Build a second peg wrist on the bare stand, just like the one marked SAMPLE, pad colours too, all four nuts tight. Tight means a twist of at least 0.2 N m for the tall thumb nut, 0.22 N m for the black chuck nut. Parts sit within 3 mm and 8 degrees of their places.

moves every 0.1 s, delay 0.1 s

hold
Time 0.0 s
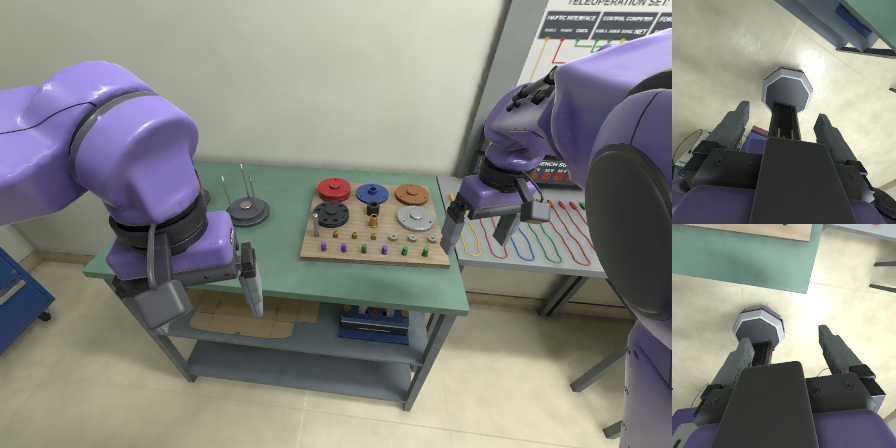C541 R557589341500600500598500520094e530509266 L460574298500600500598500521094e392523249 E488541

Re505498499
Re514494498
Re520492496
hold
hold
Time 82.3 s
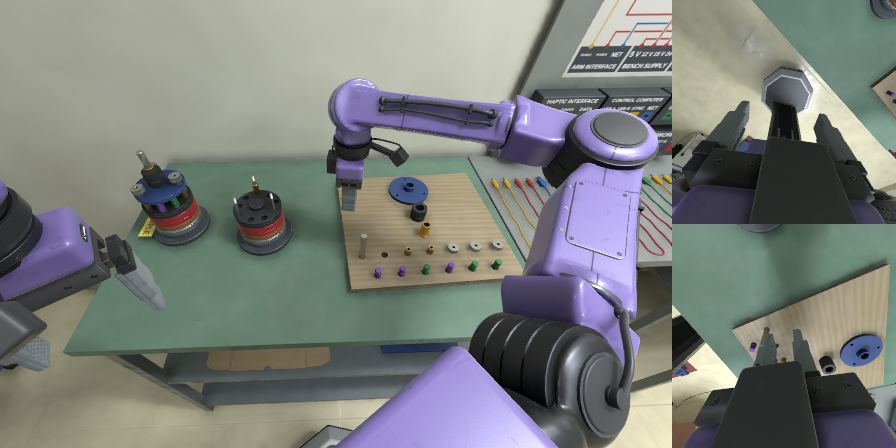C549 R506611364500600500513500599026e583555329 L436572281500600500583500556094e392520210 E466549

R559526480
R556530481
R551533483
R542533486
R530528490
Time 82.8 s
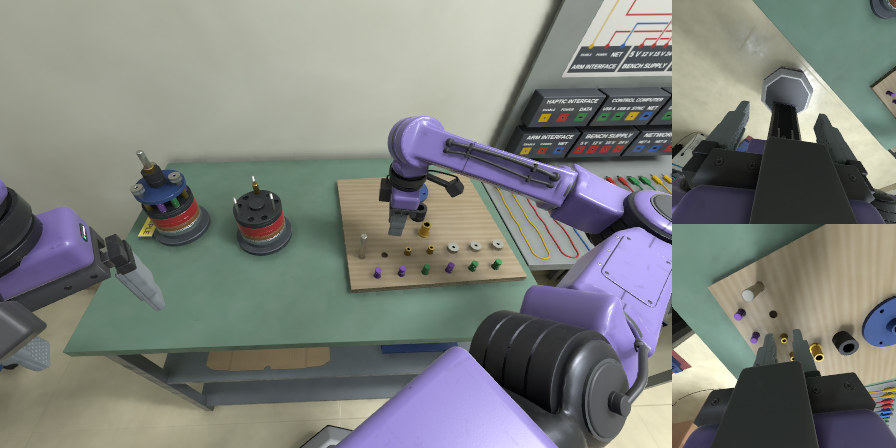C549 R529621356499600500513500599026e603576312 L436572281500600500583500556094e392520210 E466549

R518520494500501499500
R508510497
hold
hold
hold
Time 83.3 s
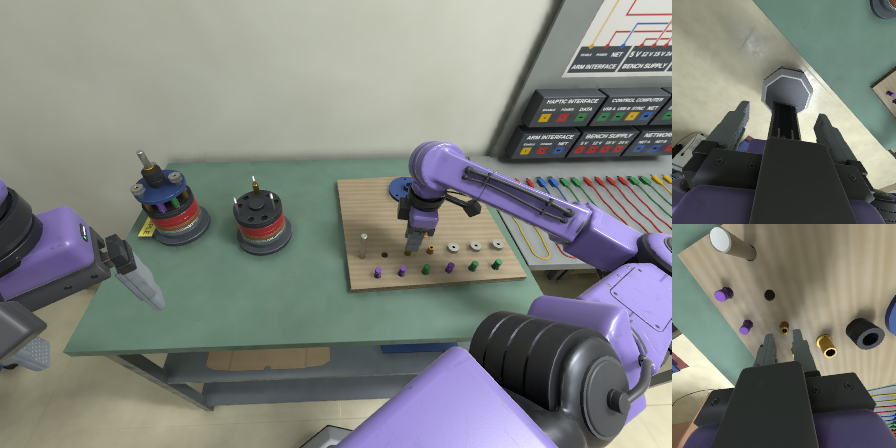C549 R539630353500600500514500599026e607584304 L436572281500600500583500556094e392520210 E466549

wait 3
R500511500
R500521500
R500527500
R500524500
R500515500
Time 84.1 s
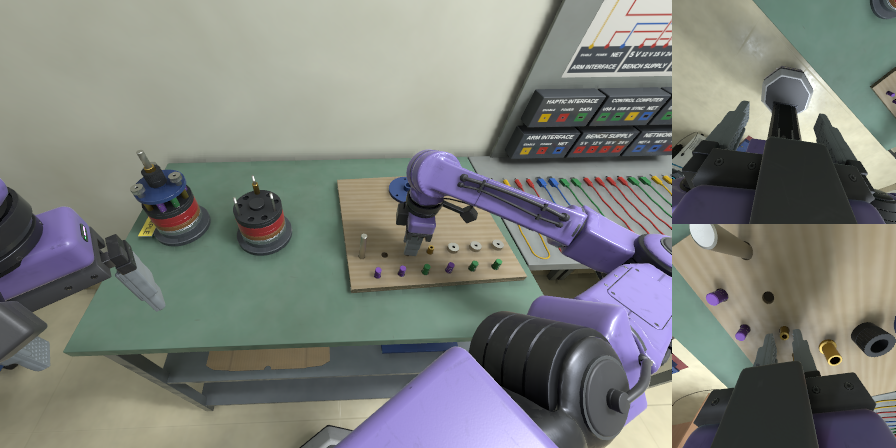C549 R539636353500600500514500599026e607585304 L436572281500600500583500556094e392520210 E466549

hold
hold
R500500500
R500500500500500500481
hold
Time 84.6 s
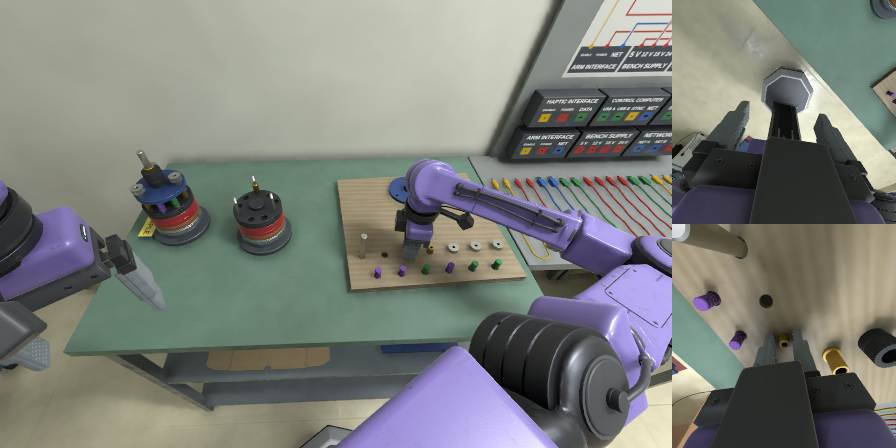C549 R539640353500600500514500599026e607585304 L436572281500600500583500556094e392520210 E466549

hold
hold
R500495500
R500485500
R495472500
R488461501
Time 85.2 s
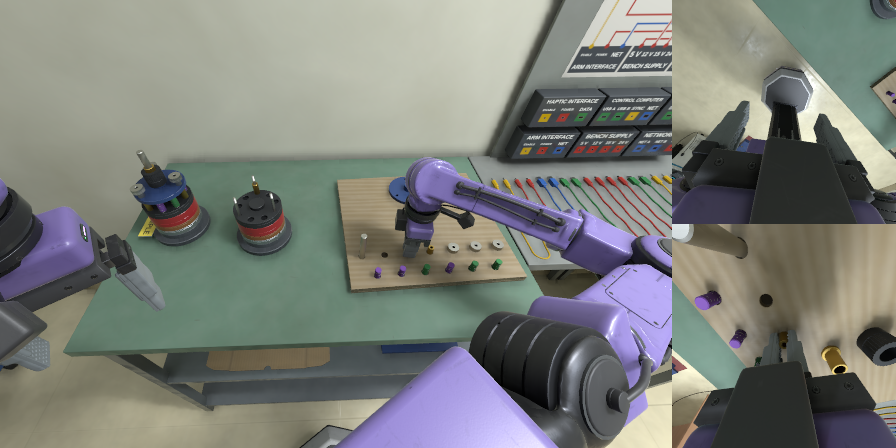C549 R539638353500600500514500599013e607585303 L436572281500600500583500556094e392520210 E466549

R475456503
R461456505
R450459506
R443463506
R440466507
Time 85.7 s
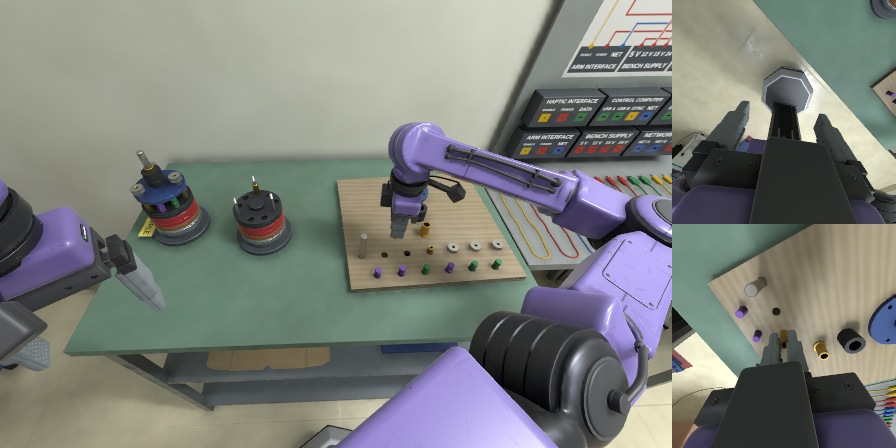C549 R528621354501600500514500599013e601573315 L436572281500600500583500556094e392520210 E466549

R438469507
R436472507
R435475507e445462524
R434477507e442468520
R434480507e440474516
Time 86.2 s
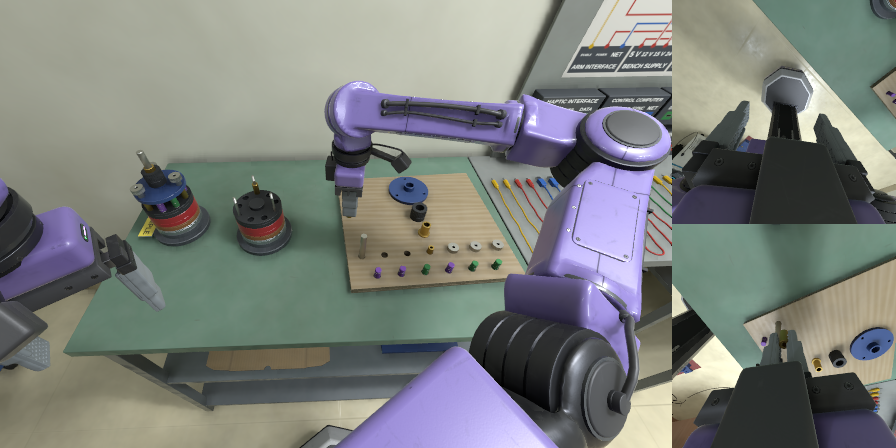C549 R501607357501600500514500599013e579551330 L436572281500600500583500556094e392520210 E466549

R433481507e438478512
R433483508
R433485508
R432486508
R433489508
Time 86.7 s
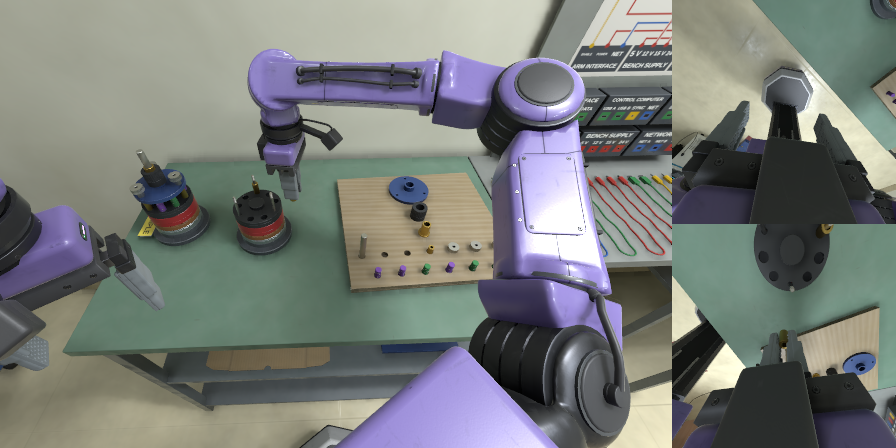C549 R472599361501600499514501599013e551541335 L436571281500600500583500556094e392520210 E466549

R435491508e434504494
R444494507
R457497506
R473500504
R487500503
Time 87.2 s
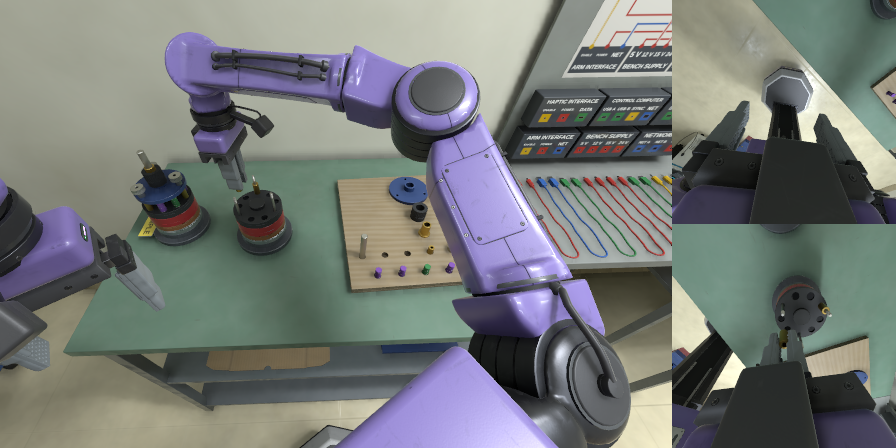C549 R447595363501600499514501599013e523542332 L436572281500600500583500556094e392520210 E466549

hold
hold
hold
hold
hold
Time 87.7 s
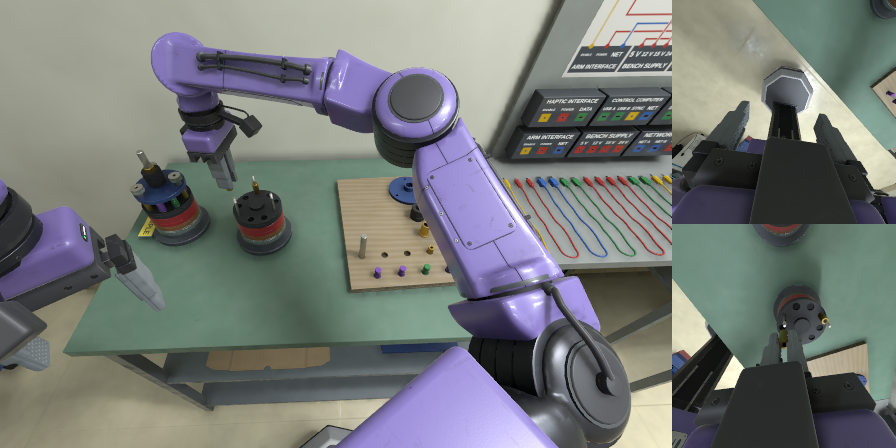C549 R442595364500600500514500599013e519543331 L436572281500600500583500556094e392520210 E466549

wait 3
R501509501
R501517501
R502521501
R501517500
R501514500
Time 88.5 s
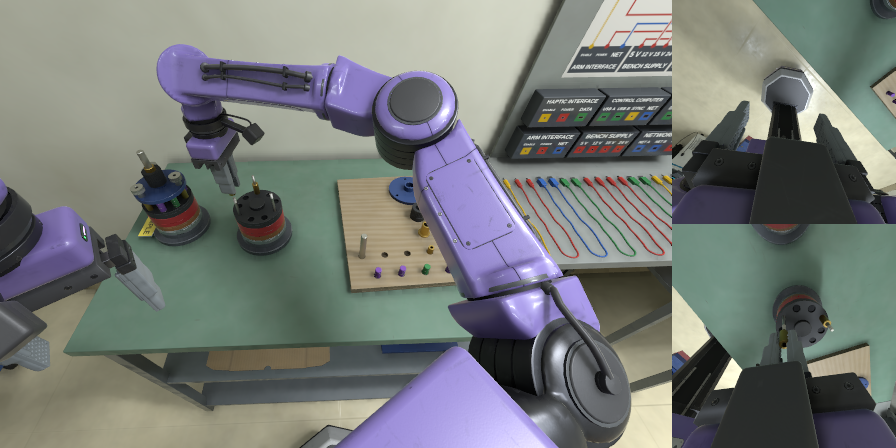C549 R442600364501600500514500599013e520544332 L436572281500600500583500556094e392520210 E466549

R500514499
R500514500
R500515500e501509504
R500519500
R500524500
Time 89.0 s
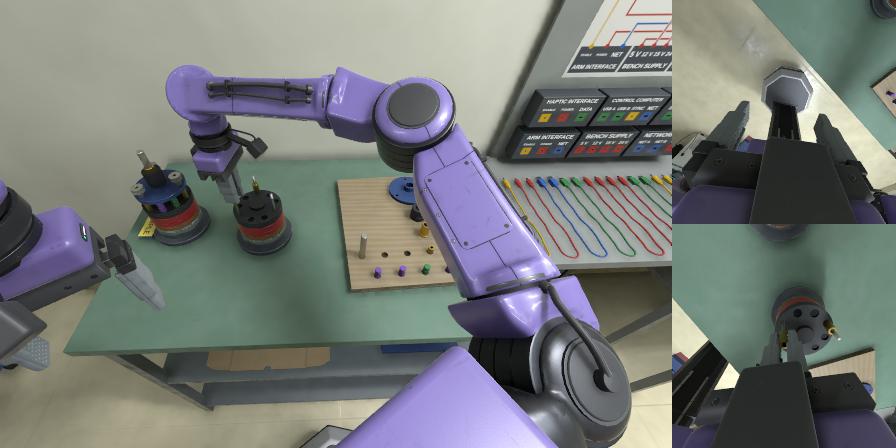C549 R442606364500600500514500599013e520546333 L436572281500600500583500556094e392520210 E466549

R500523500
R500519500
hold
R501504500
hold
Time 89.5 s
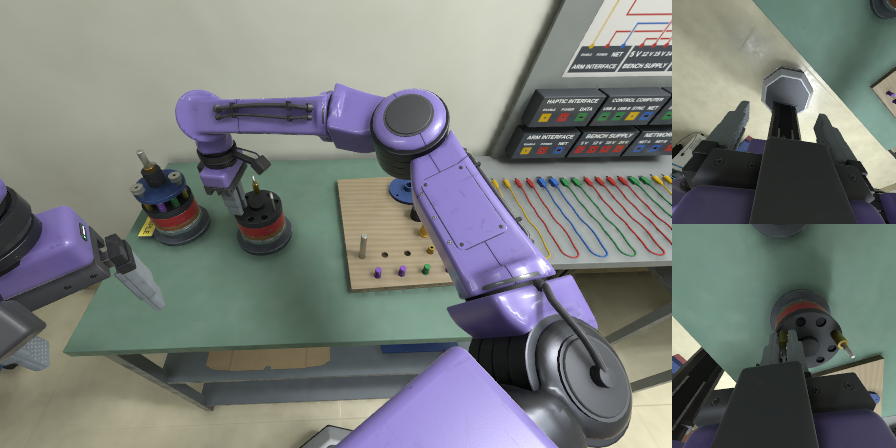C549 R442615364501600500514500599013e520550335 L436572281500600500583500556094e392520210 E466549

hold
R500500500500500500510
R500500500500500500509
hold
hold
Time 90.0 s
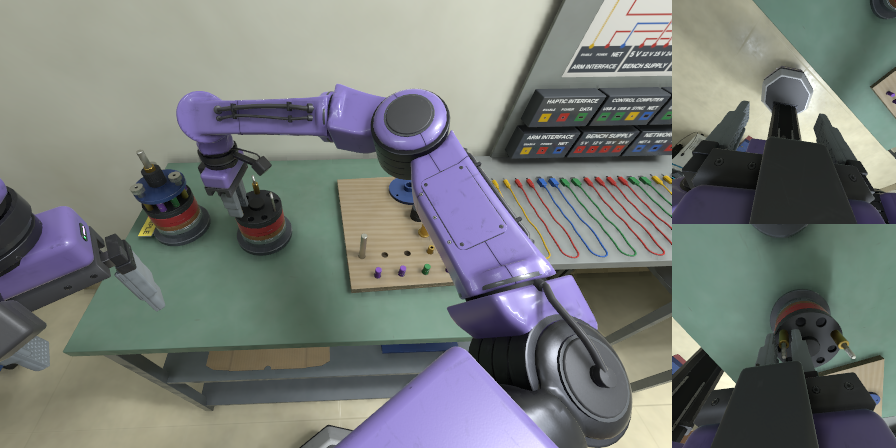C549 R442615364500600500514500599022e520550335 L436572281500600500583500556094e392520210 E466549

R500498500
R500489500
R502477500
R509464499
R521460498e523481500
R539469496e543484505
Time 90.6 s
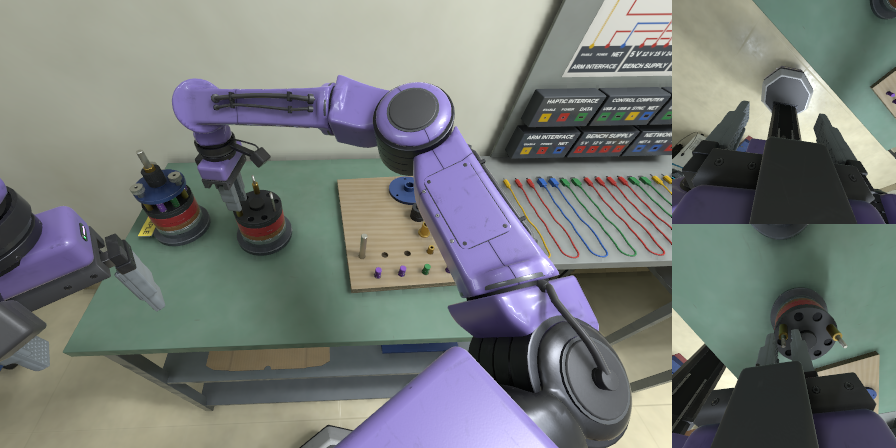C549 R443609364500600500514500599022e521547334 L436572281500600500583500556094e392520209 E466549

R556485495500500500504
R566498494
R570504494
R569507494
R569509493e567512495
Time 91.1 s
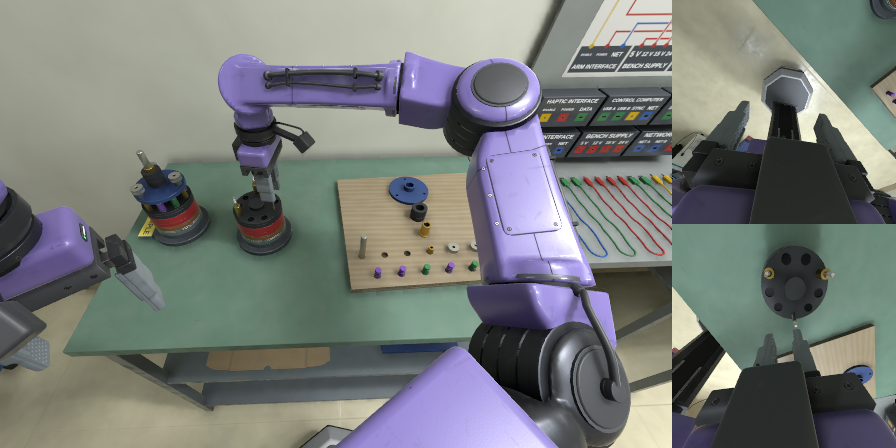C549 R463601362499600501514499599026e546542336 L436572281500600500583500556094e392520209 E466549

R568511493e566519492
R569513493
R569514494
R568516493
R567517493
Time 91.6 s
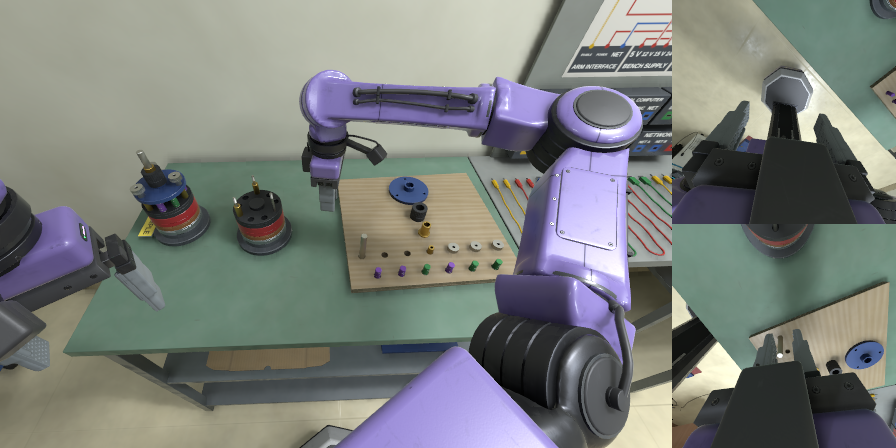C549 R496606359499600501514499599026e575549331 L436572281500600500583500556094e392520209 E466549

R567519493
R567520494
R566523494
R565525494
R563528494
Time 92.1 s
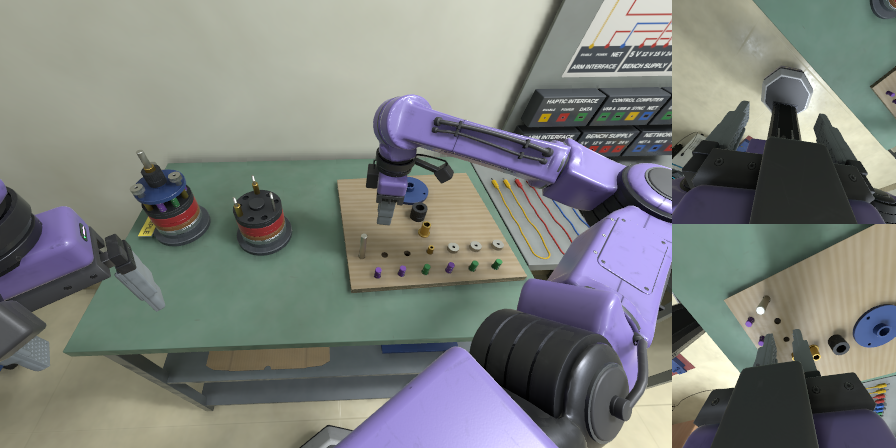C549 R525614357499600501514500599026e599569317 L436572281500600500583500556094e392520210 E466549

R560531494
R554533495
R542530496
R529524497
R515514498
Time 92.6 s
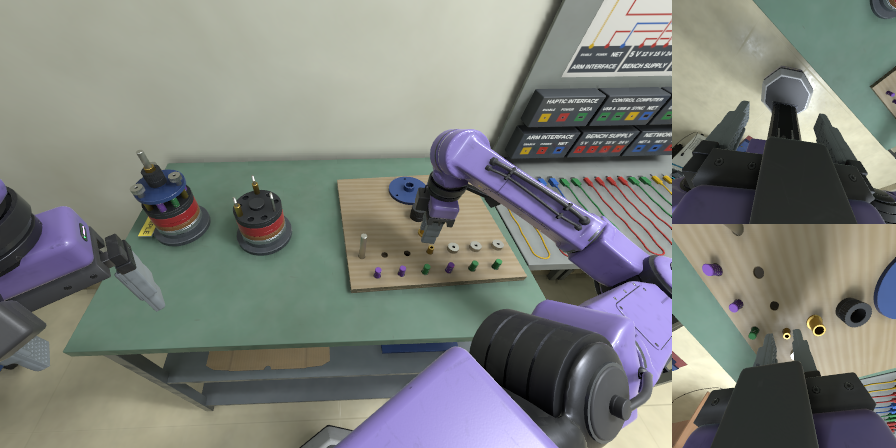C549 R549627354499600500514500599026e608592298 L436572281500600500583500556094e392520210 E466549

R507507499
hold
hold
R500500500
hold
hold
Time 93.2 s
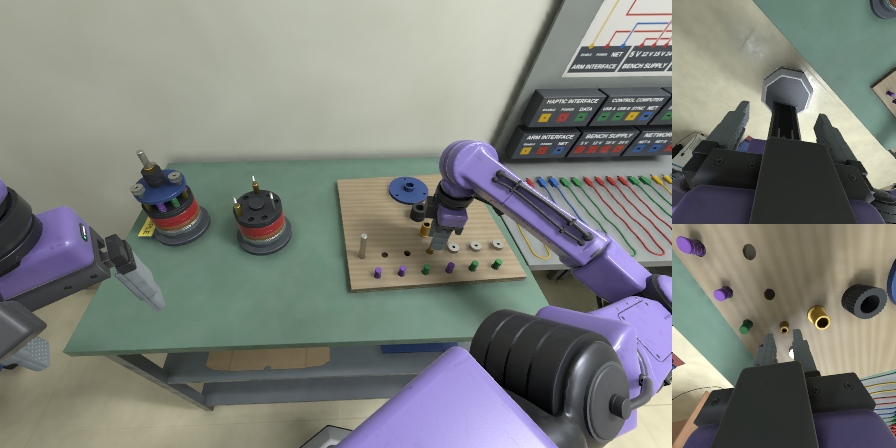C549 R553631354500600500514500599026e609595294 L436572281500600500583500556094e392520210 E466549

R500510500
R500520501
R500526501
R500524501
R500515500
R500507499
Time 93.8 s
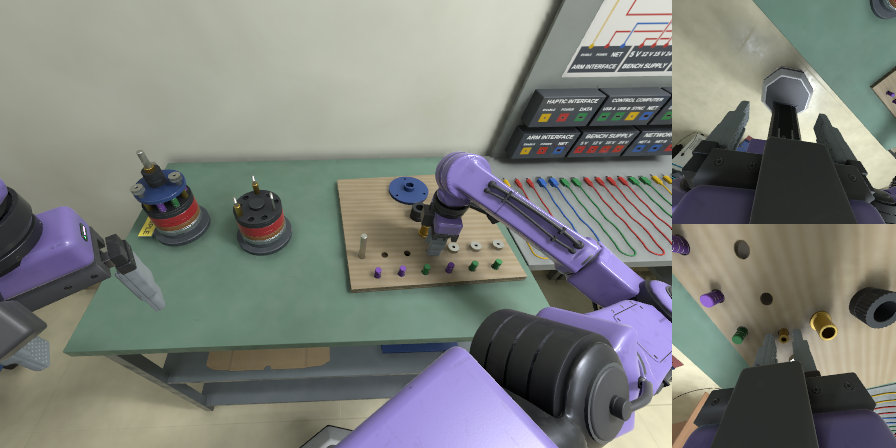C549 R553638354500600500514500599026e608598293 L436572281500600500583500556094e392520210 E466549

hold
hold
hold
R500500500500500500481
hold
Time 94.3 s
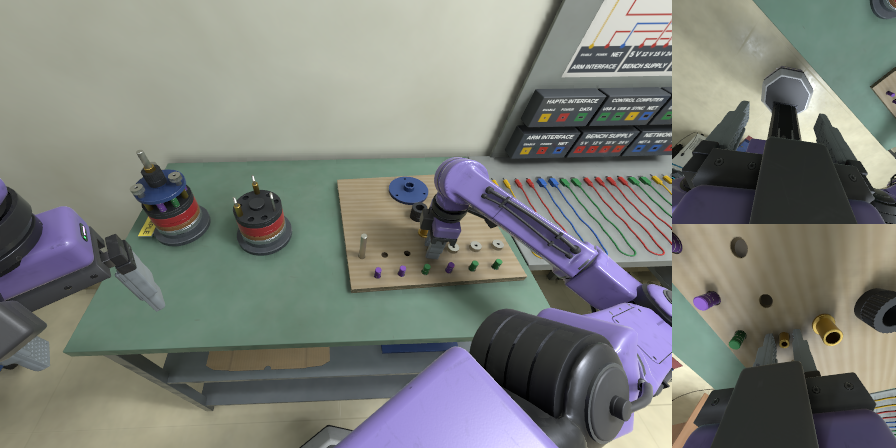C549 R553640354500600500514500599026e608599292 L436572281500600500583500556094e392520210 E466549

hold
hold
R500498500
R500490500
R497482501
R486476502
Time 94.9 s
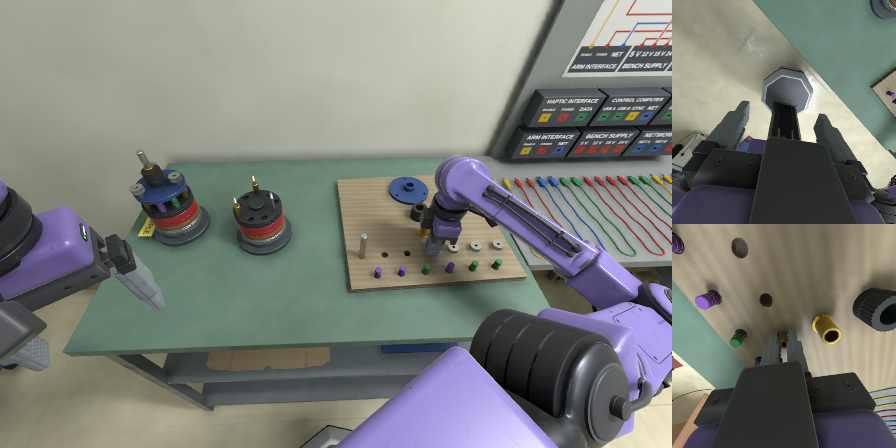C549 R553638354500600500514500599013e608598292 L436572281500600500583500556094e392520209 E466549

R472475504
R458473506
R450471508
R445469508
R444468508
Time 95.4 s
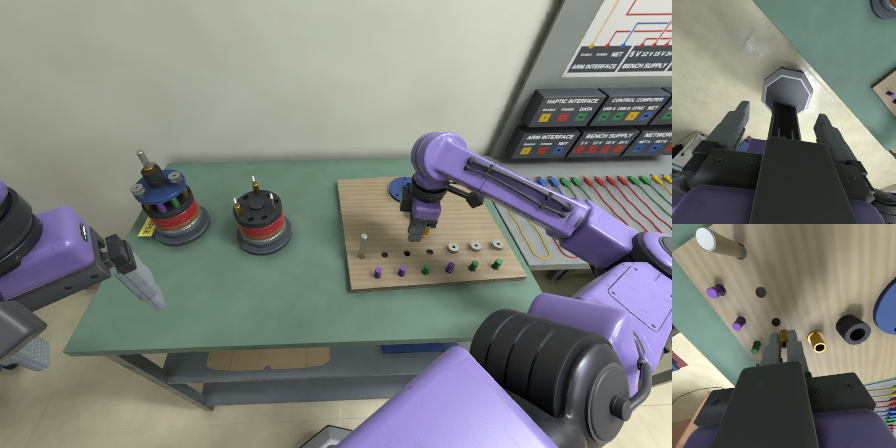C549 R538627356501600500514500599013e606585305 L436572281500600500583500556094e392520210 E466549

R443467508
R443468508
R442468508
R442470508
R442470508
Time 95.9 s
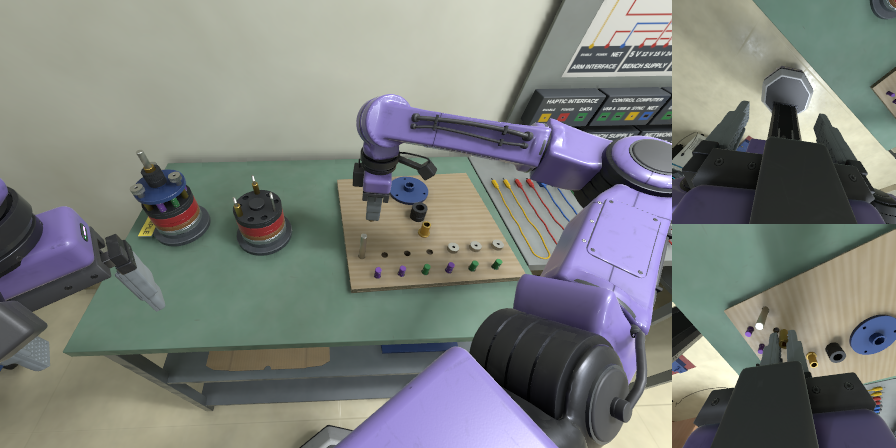C549 R514613360501600500514500599013e591559323 L436572281500600500583500556094e392520210 E466549

R441472508
R440473508
R440475509e444475513
R439477509
R439480509
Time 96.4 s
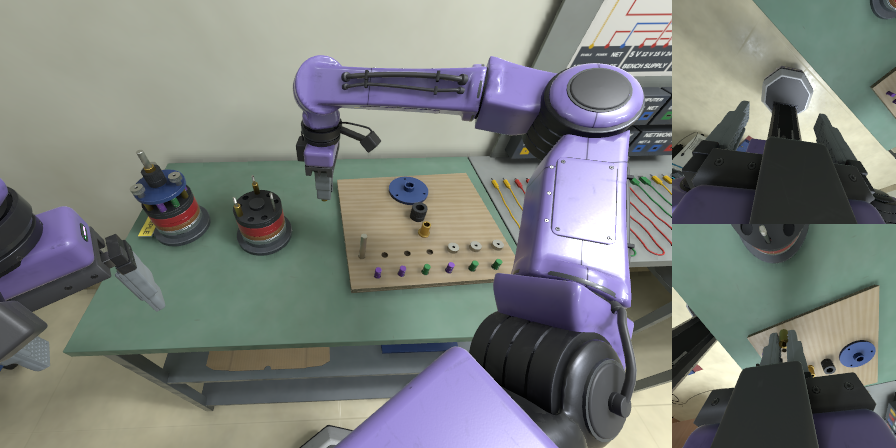C549 R488601364501600500514500599013e568542332 L436572281500600500583500556094e392520210 E466549

R440484509
R444488508
R455493506
R467496505
R482498504
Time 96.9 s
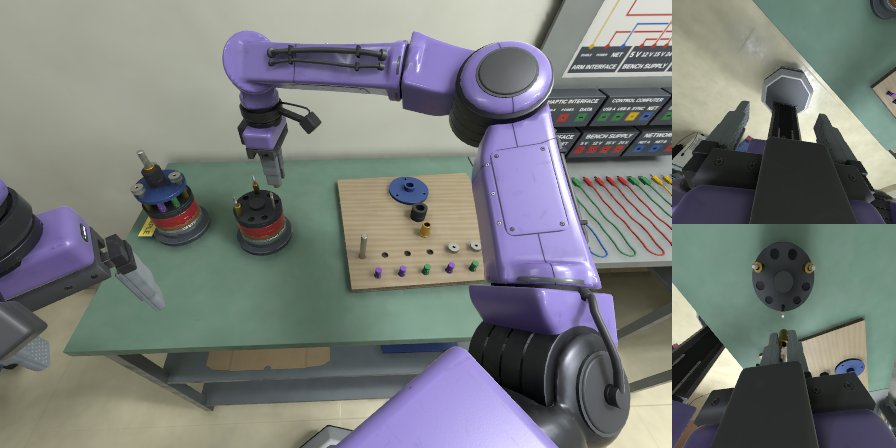C549 R465596367501600500514500599013e542537333 L436572281500600500583500556094e392520210 E466549

R493499502
hold
hold
hold
hold
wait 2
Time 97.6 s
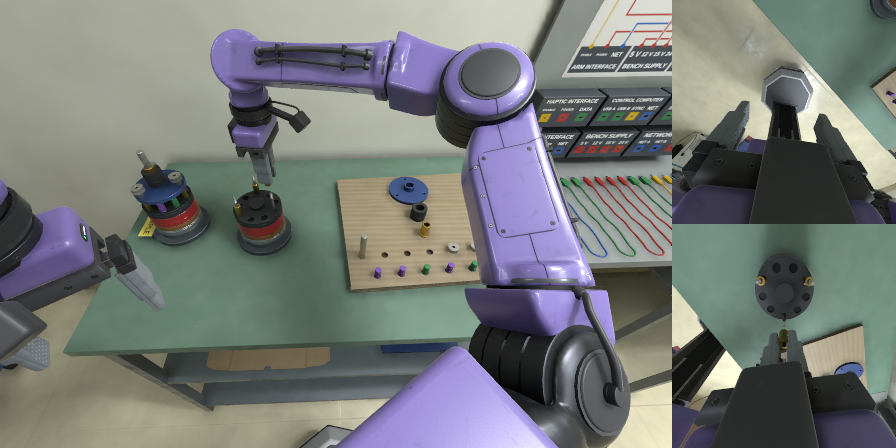C549 R461595367500600500514500599013e538537333 L436572281500600500583500556094e392520210 E466549

hold
R501509500
R501517501e503509505
R501521501
R501518501
R500515500
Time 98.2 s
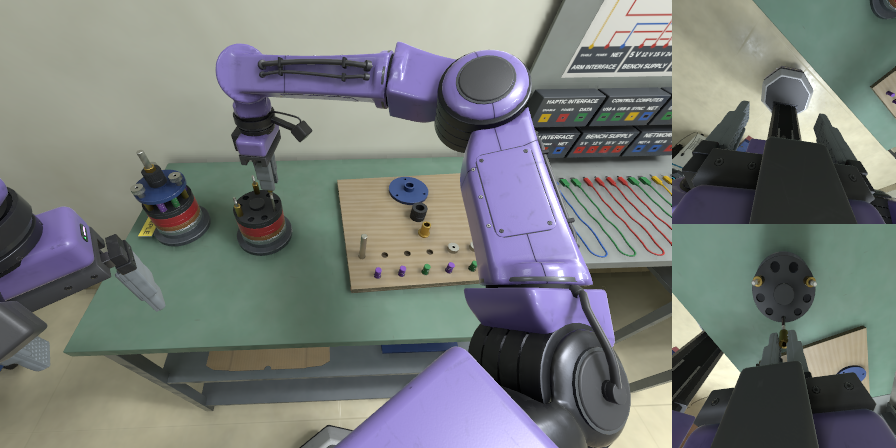C549 R461601368500600500514500599013e538539334 L436572281500600500583500556094e392520210 E466549

R501514499
R500514499
R500515500
R500519500
R500524500
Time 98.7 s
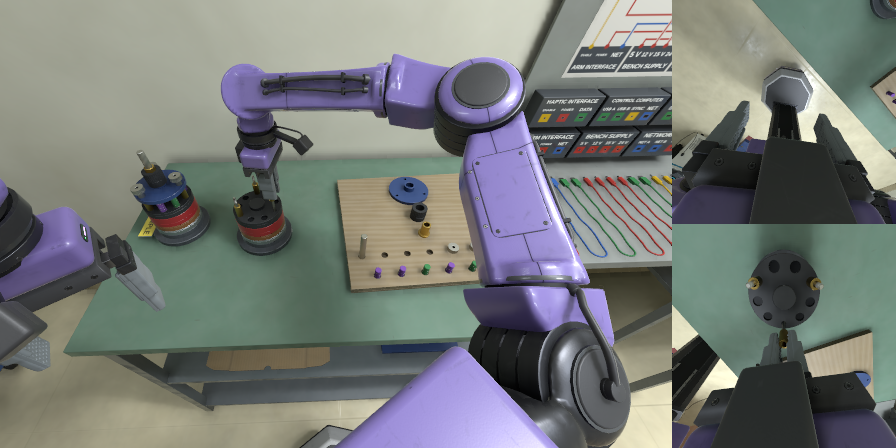C549 R462607368500600500514500599013e538541335 L436572281500600500583500556094e392520210 E466549

R500523500
R500519500
R500510500e501507503
hold
hold
